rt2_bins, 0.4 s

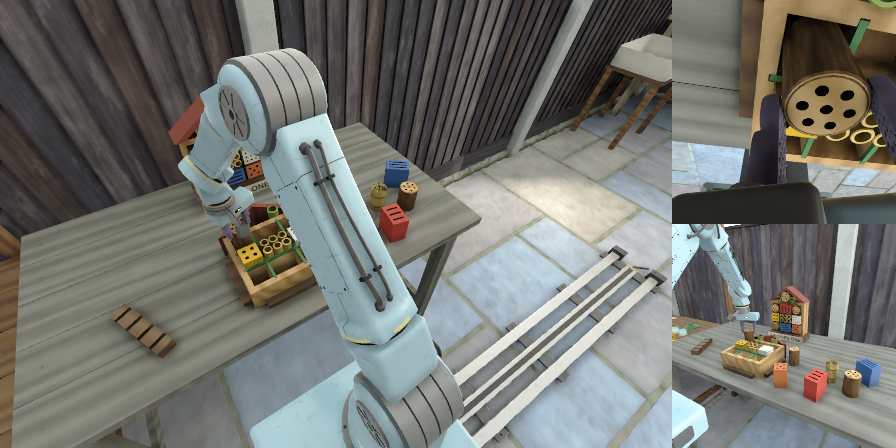R 570 94 131, 1 0 -100, 40 -92 0, 47. Base. Camera 7 143 716, 57 -35 -74, -53 -85 0

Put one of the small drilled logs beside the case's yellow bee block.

0 128 128 98 129 130 126 126 128 128 128
